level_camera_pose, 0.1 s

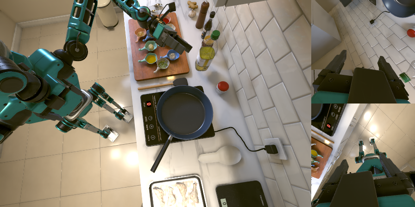R -318 446 135, 0 100 0, -60 0 -80, 94. L 86 463 357, 75 11 -66, 41 71 58, 94. Camera 812, -5 96 29, 100 6 0
R421611284500600500440500420094 L521616339575511434541571558094

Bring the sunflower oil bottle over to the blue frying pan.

L526620344581508442518591538094
